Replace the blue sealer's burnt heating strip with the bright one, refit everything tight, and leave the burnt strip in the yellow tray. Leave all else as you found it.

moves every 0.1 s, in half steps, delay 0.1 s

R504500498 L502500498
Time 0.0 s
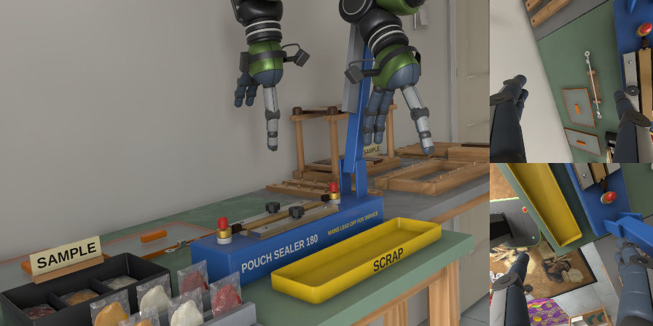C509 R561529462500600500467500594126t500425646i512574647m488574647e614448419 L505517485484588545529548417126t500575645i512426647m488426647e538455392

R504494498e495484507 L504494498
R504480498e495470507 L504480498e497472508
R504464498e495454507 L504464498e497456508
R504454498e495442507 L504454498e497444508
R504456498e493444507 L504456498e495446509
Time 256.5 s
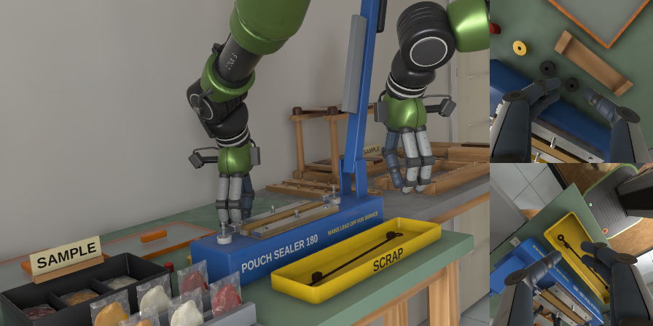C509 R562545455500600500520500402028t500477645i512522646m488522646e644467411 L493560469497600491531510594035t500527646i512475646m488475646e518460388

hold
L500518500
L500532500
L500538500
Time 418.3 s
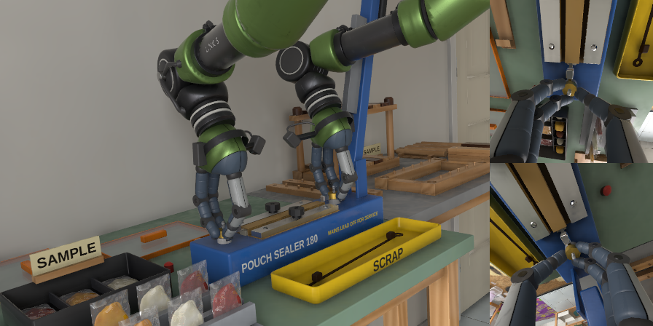C509 R537551475507599513466490594007t500487643i512514646m488508644e594467437 L488551432493600507563509423005t500512643i512484646m488497644e521467371

Ri500468482m500476487
hold
R500500502500504502500
Rt500533479i500469483m500474486
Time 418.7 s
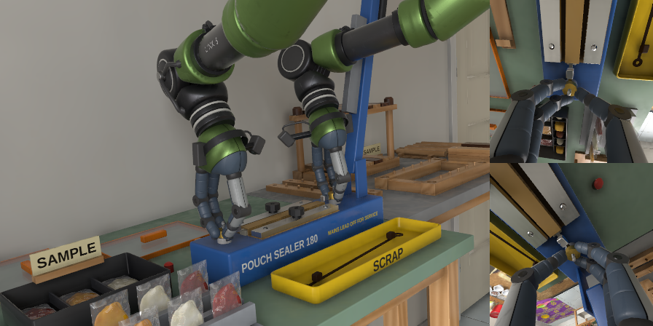C509 R537551475509599512479490597008t500487643i512513646m488511645e594467437 L488551432493600507563509423005t500512643i512484646m488497644e521467371

Rt500526485i500476488m500480490
Rt500509496i500491497m500493497
Rt500499500i500501500m500501500
Rt500498500i500502500m500502500
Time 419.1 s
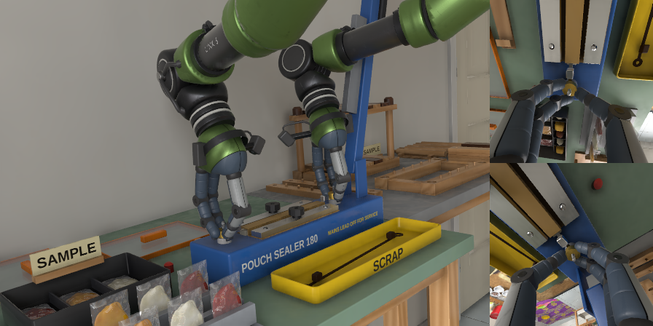C509 R537551475508599512480490597009t500486644i512513646m488511646e594467437 L488551432494600507563509423005t500512643i512484646m488497644e521467371

Rt500498500i500503500m500503500
Rt500497500i500504500m500504500
Rt500494501i500507500m500509500
Rt500492501
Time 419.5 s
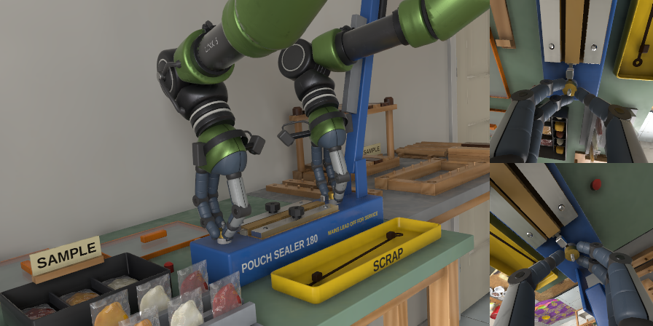C509 R536551475508599512480490598017t500482644i512517647m488515646e594467437 L488551432494600507563509423005t500512643i512484646m488497644e521467371

Rt500495501i500504500m500506501
Rt500498501
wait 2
R502502500500494500500
R502502500500468500500
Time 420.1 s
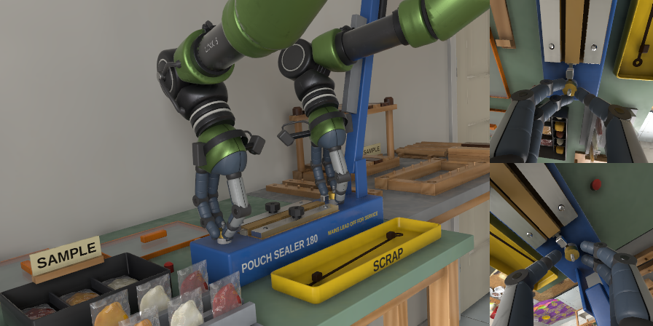C509 R536551475508599512480490598029t500476645i512522647m488522647e594467437 L488551432494600507563509423005t500512643i512484646m488497644e521467371

R504502500500436500500
R504502500500412500500
R506500499500404500500
R504500500500426500500
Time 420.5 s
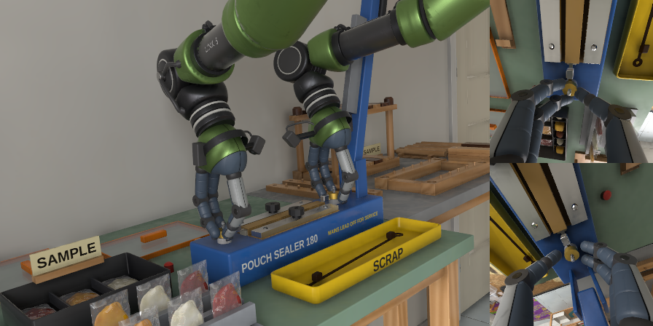C509 R536551475504599514451490586029t500477645i512522647m488522647e593466437 L488551432494600507563509423005t500512643i512484646m488497644e521467371

hold
hold
hold
hold
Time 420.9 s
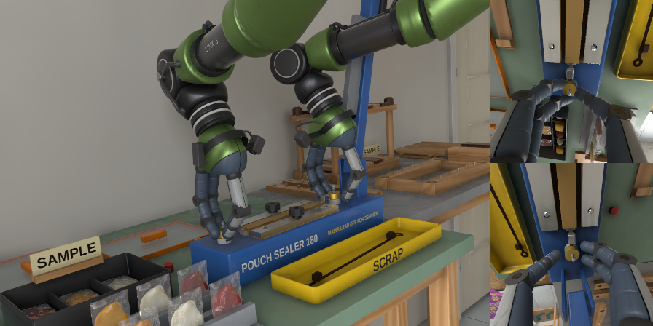C509 R536551475500599514430490571029t500477645i512522647m488522647e593467436 L488551432494600507563509423005t500512643i512484646m488497644e521467371

hold
Rt500504500i500496500m500495500
R502502500500500500500t500505500i500495500
Rt500505500i500495500m500494500
Rt500505500i500495500m500494500 Lt500471484m500506498
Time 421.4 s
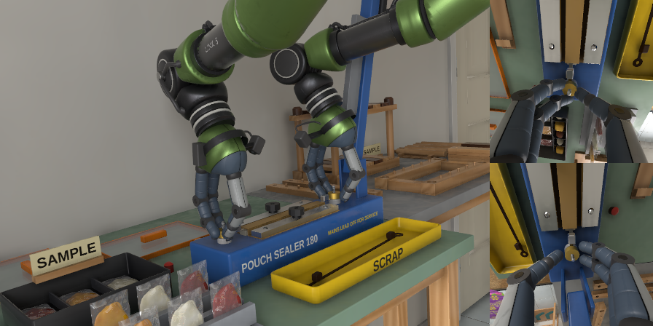C509 R536551475501599514430490571022t500480646i512519647m488519647e593467436 L488551432494600507563509423005t500512643i512484646m488497644e521467371

Rt500505500i500495500m500494500
Rt500505500i500495500m500494500
Rt500499500i500495500m500497500
Rt500509496i500494497m500493497
Rt500524488i500483492m500482491
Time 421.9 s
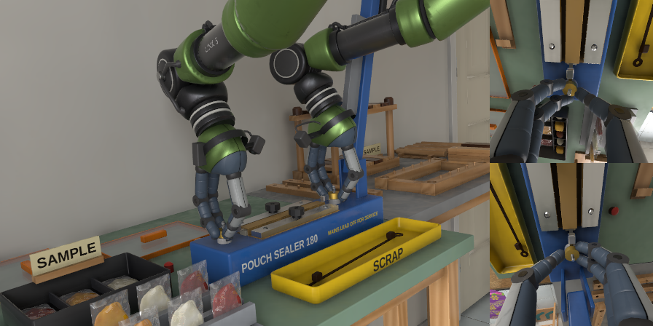C509 R536551475501599514430490571015t500482646i512514647m488514648e593467436 L488551432494600507562509423005t500513643i512484646m488497644e521467371

Rt500536477i500473485m500472484
R502502502500506500500t500538475i500471484m500470483
R500500502500532500500t500536476m500470483
R500500502500564500500t500535477
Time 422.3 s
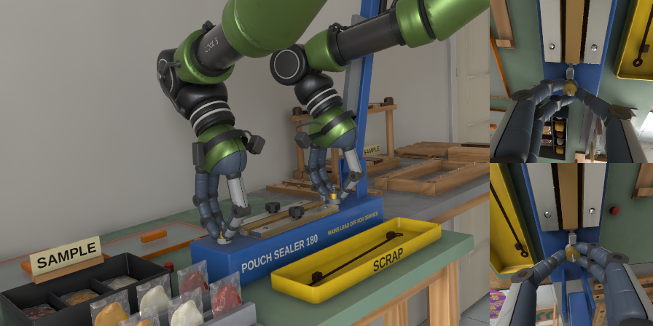C509 R537551475501599514431490572009t500486644i512512646m488512646e593467436 L488551432493600507562509422005t500513644i512484646m488497644e521467371

R498500502500590500500
R500500502500598500500
R502500504500576500500i500474486m500468482
R504500503500548500500
